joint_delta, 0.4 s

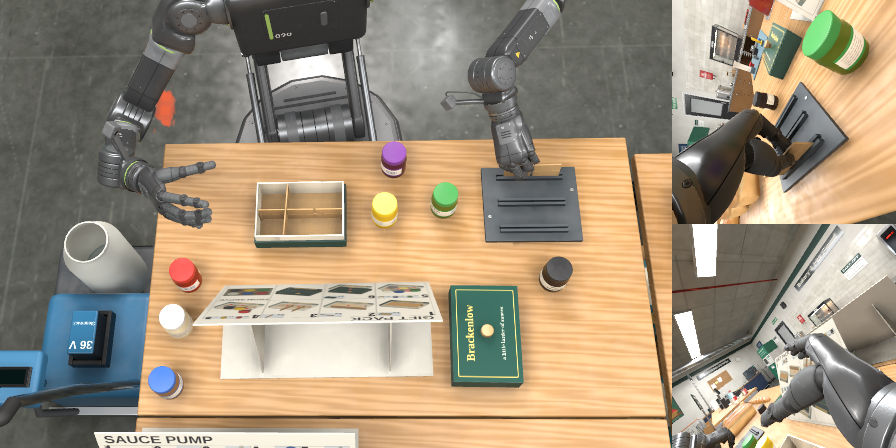R joints 24 37 13 116 -70 45 -152, 480 -222 250, 10 99 4, 91 -11 41, 96, tips 15 -12 123, 21 106 124, 4 106 125, -13 107 122, -28 104 102. L joints 71 84 -61 130 45 -73 31, 462 400 59, 14 44 -89, -98 19 -5, 0, tips 15 -37 125, 23 -51 126, 6 -52 125, -10 -40 66, -21 -39 59. Torso joints 185. Base. Camera 1119 -21 1530, -38 1 -93, 16 99 -5

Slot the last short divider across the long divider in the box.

L576464567493601409428500t501484494i499505497m499505497r500500495l501499496 B500500500
